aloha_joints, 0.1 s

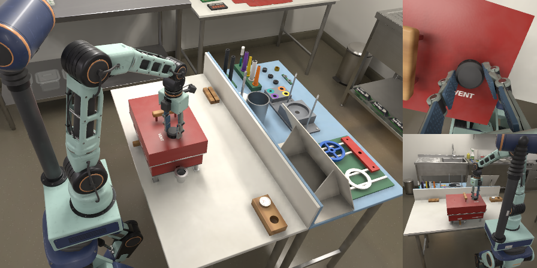R joints -11 6 17 117 -2 56 -1, 370 176 1024, 0 0 -100, 50 -87 0, 48. Torso joints 339. Base. Camera 68 -723 1940, 30 65 -70, 93 -37 6
[-0.195, 0.109, 0.298, 2.050, -0.036, 0.985, -0.013, 0.35, 0.339, 0.000, 0.000, 0.000]

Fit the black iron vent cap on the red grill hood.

[-0.196, 0.109, 0.298, 2.050, -0.036, 0.986, -0.013, 0.45, 0.339, 0.000, 0.000, 0.000]
